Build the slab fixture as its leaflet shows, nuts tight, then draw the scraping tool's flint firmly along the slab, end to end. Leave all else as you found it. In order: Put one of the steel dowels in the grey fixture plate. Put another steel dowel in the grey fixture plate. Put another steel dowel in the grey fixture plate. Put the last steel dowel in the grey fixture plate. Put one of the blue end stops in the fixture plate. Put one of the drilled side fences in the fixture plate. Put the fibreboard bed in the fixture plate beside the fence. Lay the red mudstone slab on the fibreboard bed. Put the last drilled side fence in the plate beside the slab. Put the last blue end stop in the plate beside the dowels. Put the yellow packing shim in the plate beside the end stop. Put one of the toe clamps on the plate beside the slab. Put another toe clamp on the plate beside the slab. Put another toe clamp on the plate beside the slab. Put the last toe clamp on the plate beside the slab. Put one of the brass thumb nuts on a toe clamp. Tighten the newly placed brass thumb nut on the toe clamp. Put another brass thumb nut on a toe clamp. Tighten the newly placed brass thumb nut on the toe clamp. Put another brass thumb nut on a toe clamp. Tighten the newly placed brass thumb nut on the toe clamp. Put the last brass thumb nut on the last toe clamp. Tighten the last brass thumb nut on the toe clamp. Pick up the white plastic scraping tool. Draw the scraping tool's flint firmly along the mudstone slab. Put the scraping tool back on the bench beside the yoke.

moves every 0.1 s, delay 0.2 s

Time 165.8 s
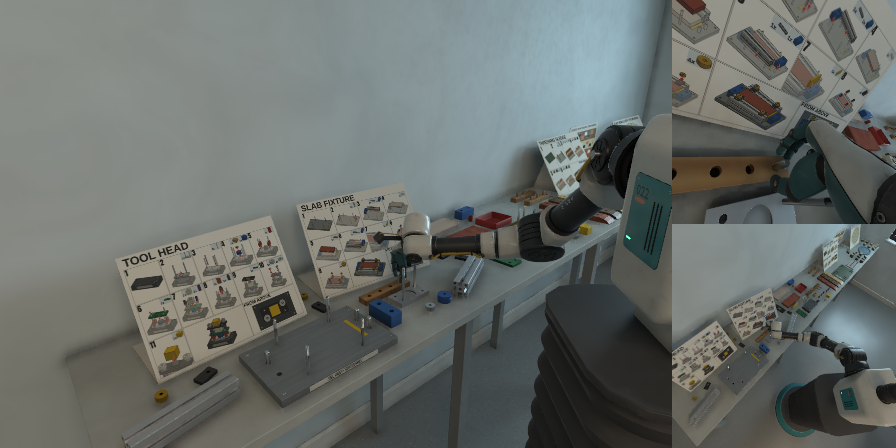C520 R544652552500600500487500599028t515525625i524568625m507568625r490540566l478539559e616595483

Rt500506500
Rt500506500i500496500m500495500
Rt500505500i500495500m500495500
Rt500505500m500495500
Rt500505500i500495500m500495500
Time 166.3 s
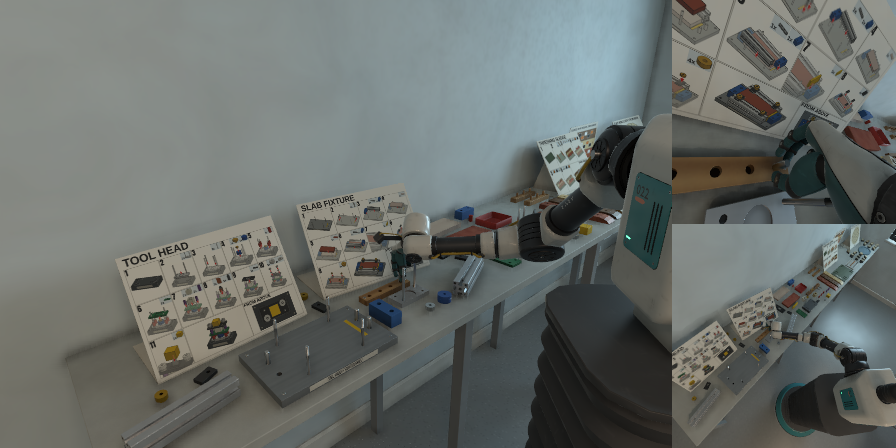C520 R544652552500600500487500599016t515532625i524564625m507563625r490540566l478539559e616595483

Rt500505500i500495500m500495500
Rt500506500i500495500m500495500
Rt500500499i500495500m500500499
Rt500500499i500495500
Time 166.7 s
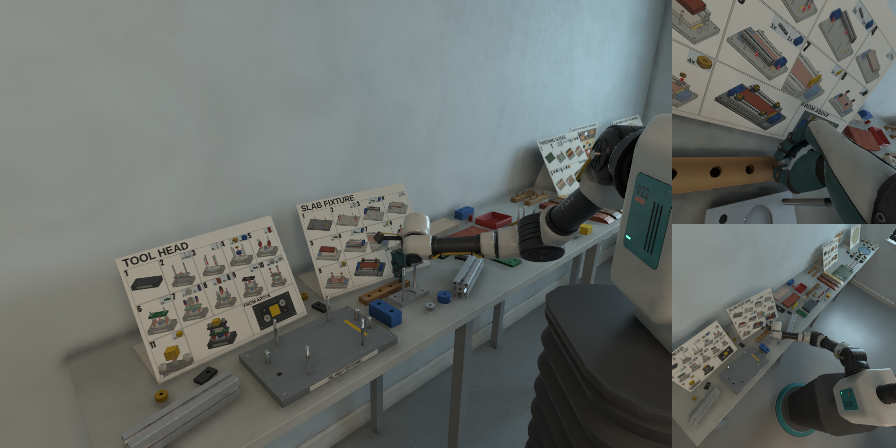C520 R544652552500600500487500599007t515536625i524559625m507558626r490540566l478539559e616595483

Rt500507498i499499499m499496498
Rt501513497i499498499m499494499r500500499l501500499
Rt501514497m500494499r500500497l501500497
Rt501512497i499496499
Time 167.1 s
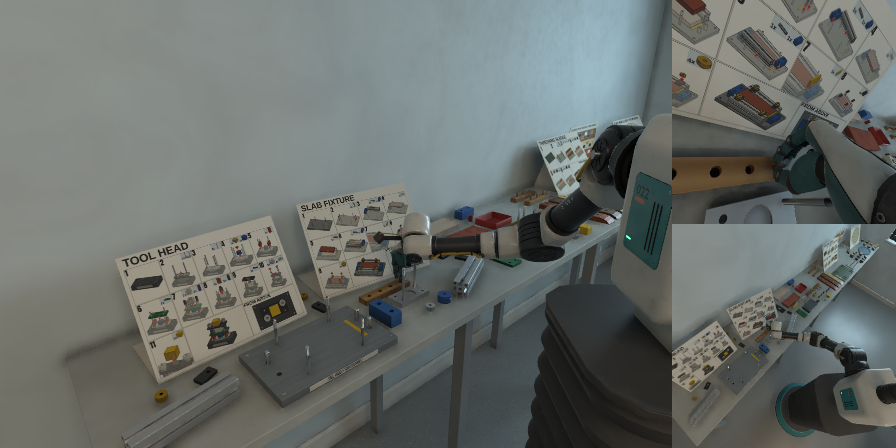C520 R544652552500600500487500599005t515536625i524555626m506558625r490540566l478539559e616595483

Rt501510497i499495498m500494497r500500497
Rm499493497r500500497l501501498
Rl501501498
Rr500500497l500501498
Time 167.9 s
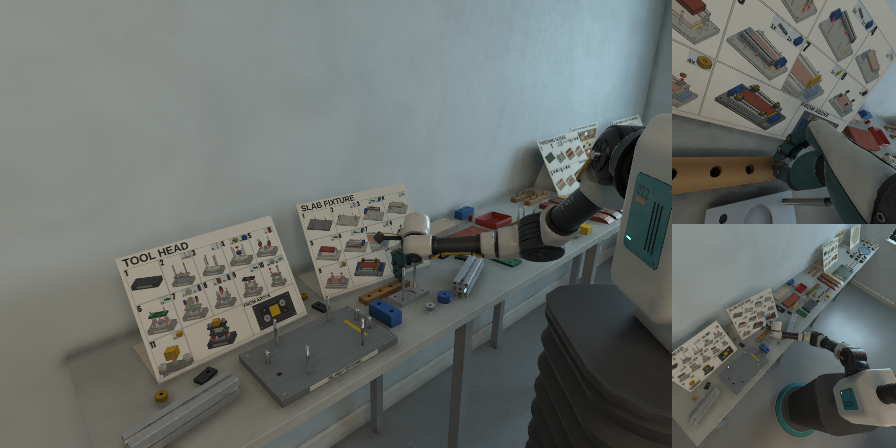C520 R544652552500600500487500599002t515538625i524555625m506557626r490540560l479540554e616595483

R494454491501497500500t500510497m500494497r500501499l500501499
R485458480500493500500
R473472467500488500500t500511496i498496498r499501499l500501499
R464487457500484500500t500513496i498495498m500493497r499501499l500501499
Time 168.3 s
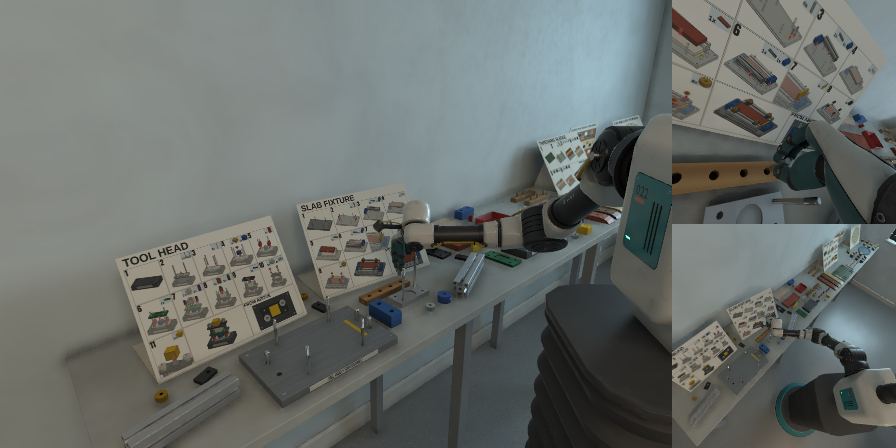C520 R543641551500600501485499599003t515539625i524556625m506557626r490541558l479540552e620590488

R460495453500483500500t500511496
R460498453500483500500t500510497i499496499m500494497r500501499
R460499453501483500500
R461499454501483500500
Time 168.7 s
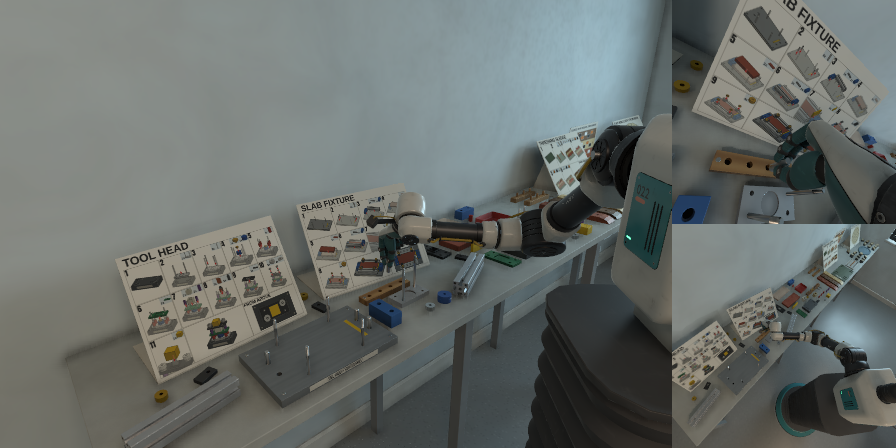C520 R532633535500600501467499594003t515539625i523556625m507557626r490542557l478542551e617595484

R461499453501482501500
R461499453500482501500
R461499454500483501500
R460498454500483501500
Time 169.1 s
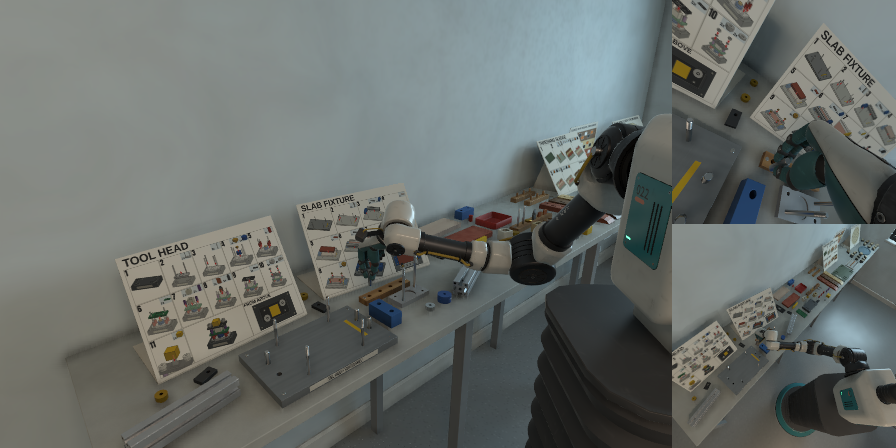C520 R515633514499600502443498582003t515539625i524556625m507557626r490543556l478542551e603606467

R461499454501483501500
R461498453501482501500
R462499453500483501500
R462498453500483501500
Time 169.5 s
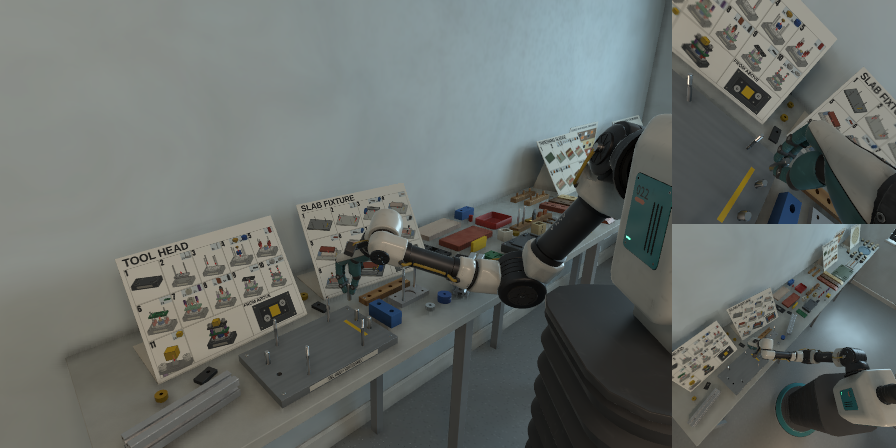C520 R502634498498600502427497569003t515539625i524556625m507557626r490543556l478542551e594609455

R461499453500483501500
R462498454501483501500
R462498454500483501500
R462498454500483501500t499510497
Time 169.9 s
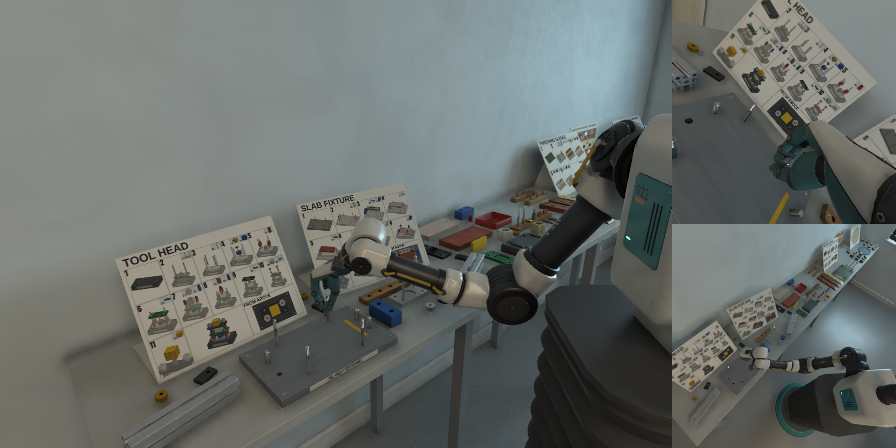C520 R485634476496600502412496547003t515539625i524556625m507557626r490543556l478542551e580607438

R462498454500483501500
R463502455500483501500t499511496i499495498m499493497
R466509459500485502500t499512496
R476518470500489501500t500513496i499494498m499492497
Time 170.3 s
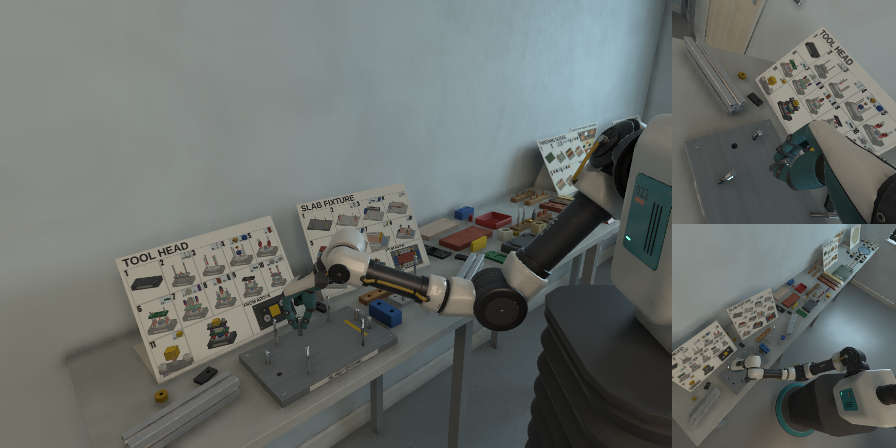C520 R471634458496600501403495525003t515538625i524556625m507557626r490543556l478542551e570602429

R489525484500494501500i499495498
R498522495m500492496
hold
R501501500t499509497i499497499m500494497
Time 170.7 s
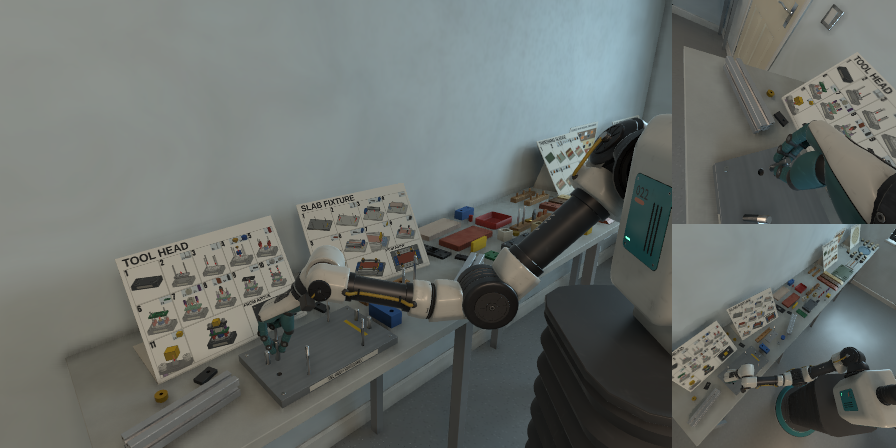C520 R463640447495600501401495512002t514539625i524555625m506557626r490543556l478542551e566599425

hold
hold
R501502498502500500500
R501506497503500500500
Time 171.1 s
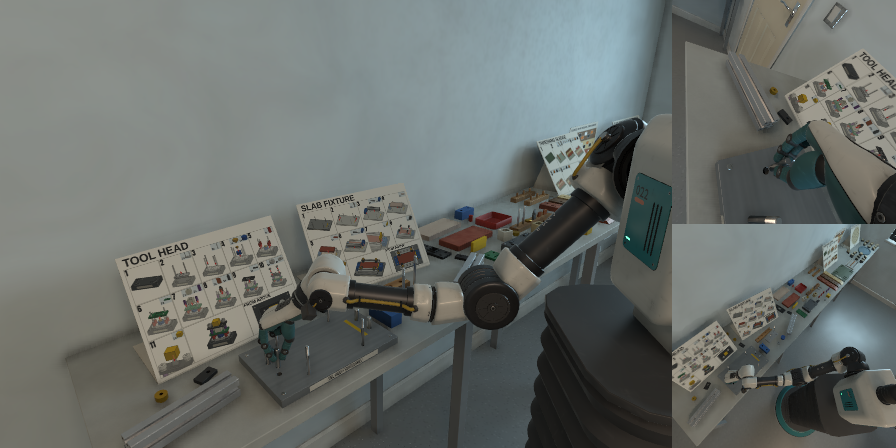C520 R463644448494600501401494512003t514539625i524555625m506557626r490543556l478542551e567599425

R502508496
R501506497
R501503498501500500500
hold
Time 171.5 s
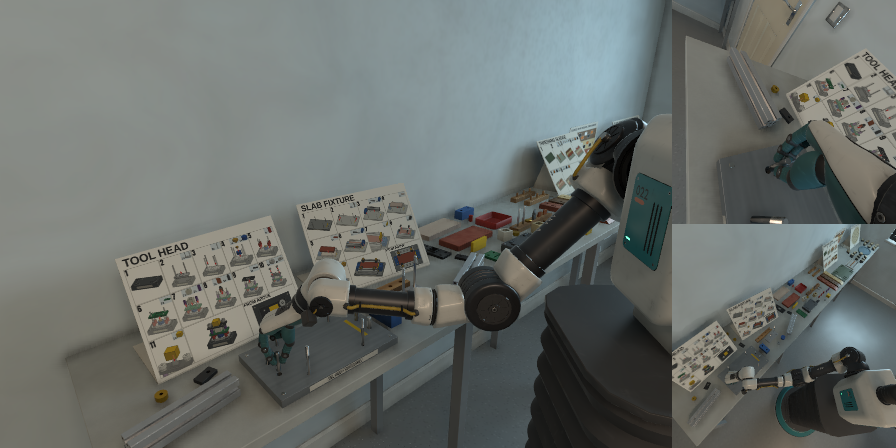C520 R463647447494600503401494512003t514539625i524556625m506557626r490543556l478542551e567599424

hold
R501498499
R502500499
R502502498
R502503498
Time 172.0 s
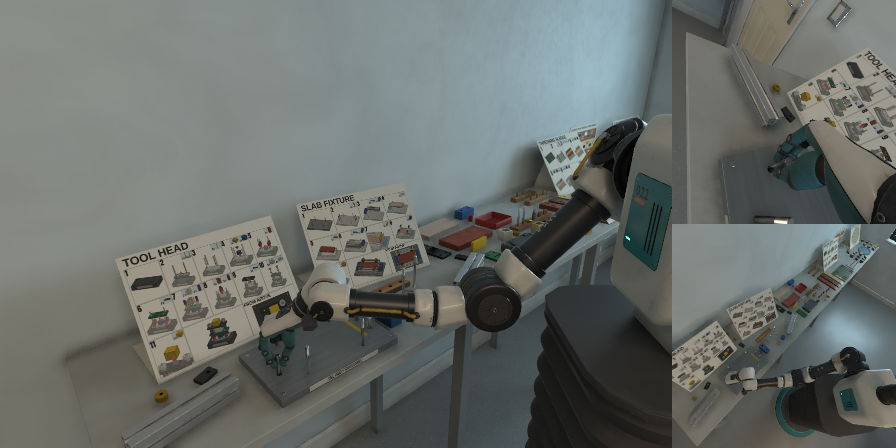C520 R463648447494600504401494512003t514539625i524556625m506557626r490543556l478542551e567599424

R501503499
R501503499
R501503499
R501503499
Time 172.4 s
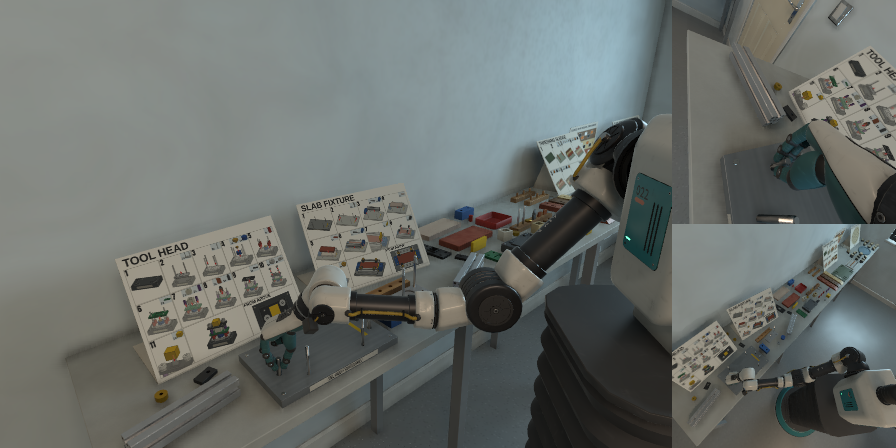C520 R463650447494600504401494512003t514539625i524556625m506557626r490543556l478542551e567600424

R501504499
R501503499
R501502499
R501501499
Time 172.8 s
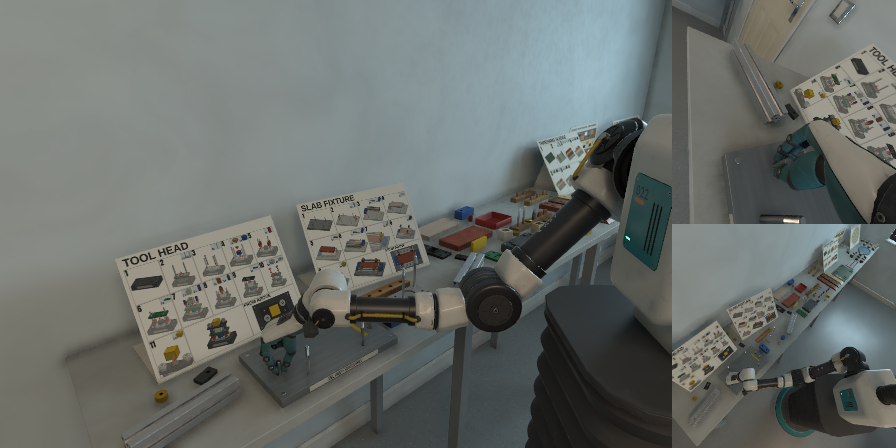C520 R463652447494600504401494512003t514539625i524556625m506557626r490543556l478542551e567600424

hold
hold
Rt500507498m500495498
Rt500502499i500499499m500498499
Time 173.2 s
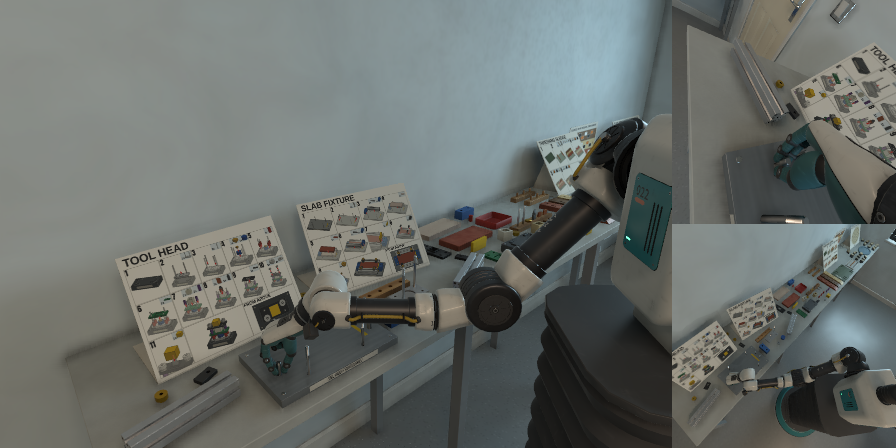C520 R463652447494600504401494512002t514539625i524556625m506557626r490543556l478542551e567599424

Rt500499500i500501500m500501500
Rt500497500i500503500m500503500
Rt500495500i500505500m500505500
Rt500486499i500514500m500513499r500500503l501498502
Rt500489499i500514500m500513499r500499504l500499503
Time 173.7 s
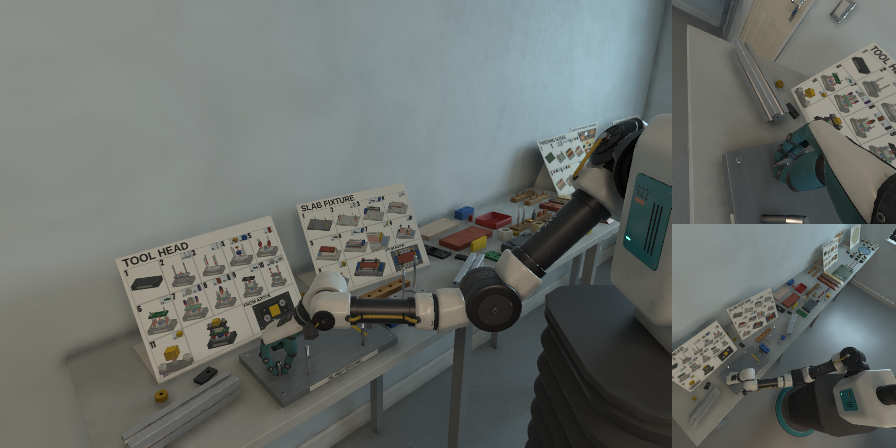C520 R463652447494600504401494512007t514537625i524558625m506559626r490543556l478542551e567599424

Rt500493499i500506500m500505499r500498507l501498506
Rr500499504l500499504
Rt501501500i500497500m501496500r500500504
Rr500500502l500500502
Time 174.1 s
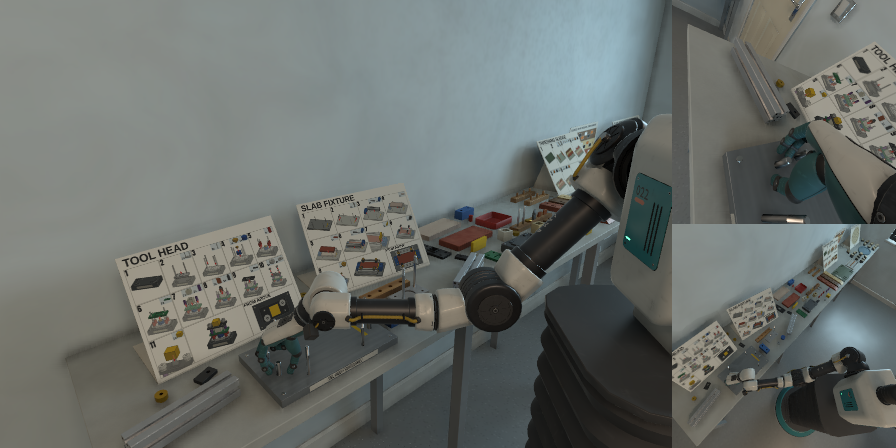C520 R463653447494600504401494512029t514526624i524570625m506570625r490541562l479540555e567600424

Rr500500502
Rr500500502
Rl500500501
Rr500499501
Rl501500501
R502489500t500487500i500512500m500513500
R505472503500499500500t500485500i500515500m500515500
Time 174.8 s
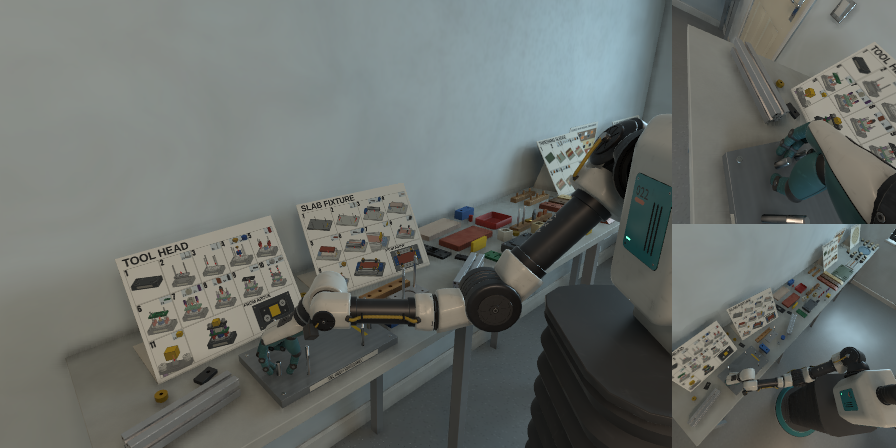C520 R463653447494600504401494512026t515526624i524568625m507567625r490541566l478539559e567600424

R515464512500496500500
R530473524499490500500
R542487533499486499500
R547495537499485499500
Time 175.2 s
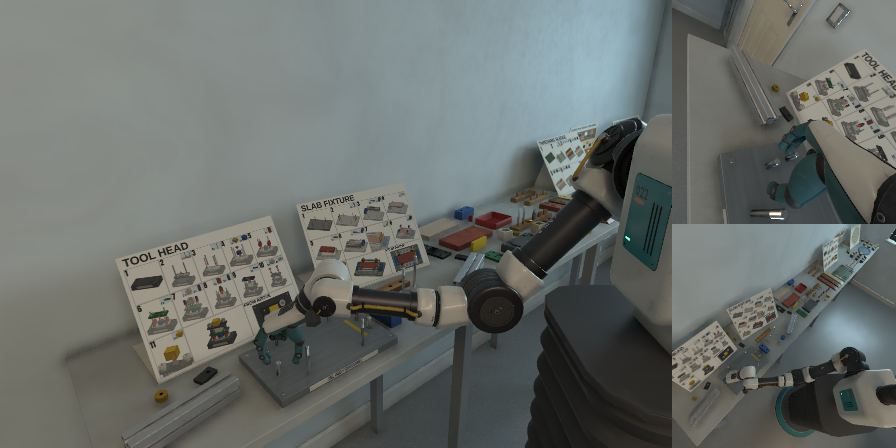C520 R467643450494600504401494509053t515514624i524582625m507582625r490540566l479539559e572603428

R546497537500485498500
R546499538500484498500
R546499538499484498500
R547500538499484498500
